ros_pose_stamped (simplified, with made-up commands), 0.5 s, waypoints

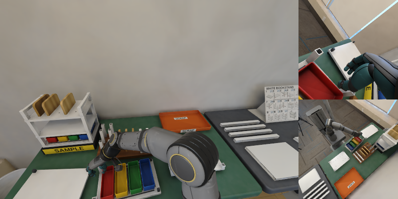R 361 342 861, 6 6 -100, -13 99 5, 27, tips 13 19 105, 18 59 106, 3 60 106. Base. Camera 29 148 1439, 85 -10 -52, -12 -99 0
pose: {position: {x: 0.3612, y: 0.3416, z: 0.8615}, orientation: {x: -0.063, y: 0.997, z: 0.029, w: 0.034}}
gripper: {position: 0.0273}
thumb: {thumb_x: 0.0130, thumb_y: 0.0193, thumb_z: 0.1047}
index: {index_x: 0.0181, index_y: 0.0589, index_z: 0.1056}
middle: {middle_x: 0.0034, middle_y: 0.0595, middle_z: 0.1058}
base: {forward: 0.0000, left: 0.0000, turn_left: 0.000}

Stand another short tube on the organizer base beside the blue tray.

pose: {position: {x: 0.5671, y: 0.3308, z: 0.8761}, orientation: {x: -0.011, y: 0.989, z: 0.071, w: 0.129}}
gripper: {position: 0.0279}
thumb: {thumb_x: 0.0131, thumb_y: 0.0189, thumb_z: 0.1047}
middle: {middle_x: 0.0034, middle_y: 0.0601, middle_z: 0.1058}
base: {forward: 0.0002, left: 0.0001, turn_left: 0.000}
